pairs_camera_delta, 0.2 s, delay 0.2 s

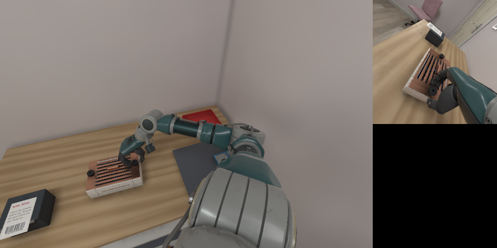R -215 156 719, 2 72 69, -98 16 -14, 35, tips 15 23 124, 24 71 125, 6 73 124, -10 41 61, -22 40 55. Base. Head -64 44. Camera 693, 0 -72 -69

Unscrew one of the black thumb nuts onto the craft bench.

position x=+0 y=+0 z=-2 rotation rx=+0.7 ry=+35.8 rz=+35.0 grip=-1 thumb thumb_x=+0 thumb_y=+0 thumb_z=+0 index index_x=+1 index_y=+0 index_z=+1 middle middle_x=+0 middle_y=-2 middle_z=+1 ring ring_x=+0 ring_y=+0 ring_z=+2 little little_x=+0 little_y=-1 little_z=+4 | base forward=+0 left=+0 turn_left=+0.0
